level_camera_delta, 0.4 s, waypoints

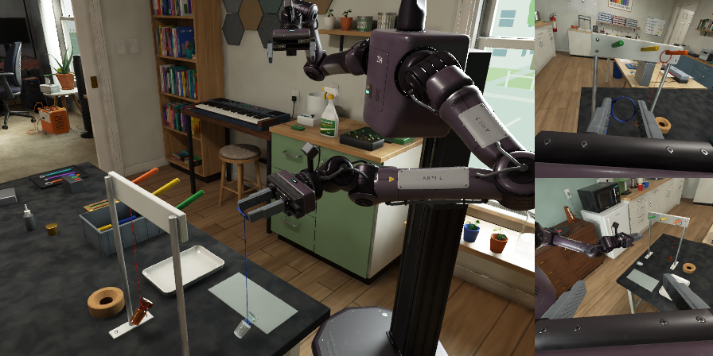R 70 134 1208, -3 44 -90, -100 4 5, 110. L -34 366 705, -87 17 -47, -49 -9 87, 35. Camera 1467, 0 39 92, 100 0 0

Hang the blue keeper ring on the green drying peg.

R499500500 L457433467479464538465
